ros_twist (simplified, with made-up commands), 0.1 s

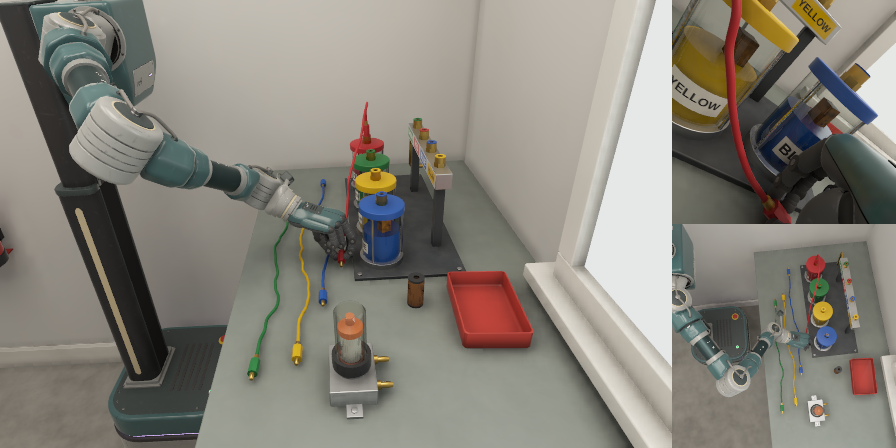R 542 -263 822, 31 -11 -94, 92 -21 33, 10, tips 15 33 124, 24 58 125, 6 58 125, -10 40 62, -21 40 56. Base. Camera 539 -1080 1356, 0 87 -49, 100 -2 -5

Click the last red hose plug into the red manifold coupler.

twist: {linear: {x: 0.000, y: 0.000, z: 0.000}, angular: {x: 0.00, y: 0.00, z: 0.00}}
gripper: {position: 0.000}
thumb: {thumb_x: 0.000, thumb_y: 0.000, thumb_z: 0.000}
index: {index_x: 0.004, index_y: -0.011, index_z: -0.001}
middle: {middle_x: 0.000, middle_y: 0.000, middle_z: 0.000}
ring: {ring_x: 0.001, ring_y: 0.000, ring_z: -0.017}
little: {little_x: -0.006, little_y: 0.000, little_z: -0.017}
cmd_vel: {linear: {x: 0.000, y: 0.000}, angular: {z: 0.00}}
